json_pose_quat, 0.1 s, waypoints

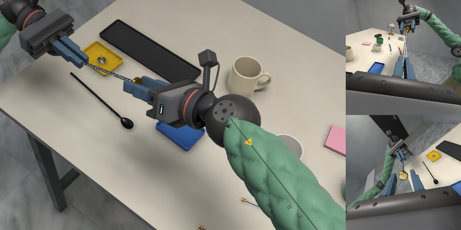R 727 -372 306, 55 76 -34, 63 -65 -42, 37. L 820 -244 256, -58 -80 -13, -81 58 0, 6. Camera 238 -400 922, 57 -5 -82, 4 -100 9
{"right": {"position": [0.727, -0.372, 0.306], "rotation": [0.370, -0.796, -0.195, -0.437], "gripper": 0.037}, "left": {"position": [0.820, -0.244, 0.256], "rotation": [0.589, 0.342, -0.667, 0.301], "gripper": 0.006}}

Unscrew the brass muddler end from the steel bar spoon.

{"right": {"position": [0.727, -0.371, 0.305], "rotation": [0.368, -0.795, -0.199, -0.439], "gripper": 0.000}, "left": {"rotation": [0.588, 0.344, -0.668, 0.300], "gripper": 0.000}}
